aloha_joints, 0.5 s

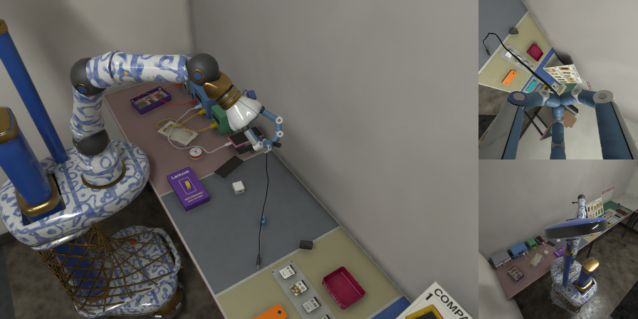R joints 78 19 36 67 -21 51 30, 436 -509 523, 42 -60 -68, 13 -70 70, 0, tips 0 -4 131, 9 5 131, -7 3 131. Torso joints 550. Base. Camera 26 -1039 1180, 35 59 -73, 86 -51 0
[1.364, 0.338, 0.636, 1.162, -0.360, 0.893, 0.524, 0.00, 0.000, -0.004, 0.131, 0.009, 0.005, 0.131, -0.007, 0.003, 0.131, 0.550, 0.000, 0.000, 0.000]

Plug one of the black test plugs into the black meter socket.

[1.373, 0.318, 0.678, 0.964, -0.355, 0.936, 0.313, 0.12, 0.000, 0.014, 0.115, -0.015, -0.009, 0.107, 0.016, -0.010, 0.107, 0.550, 0.000, 0.000, 0.000]
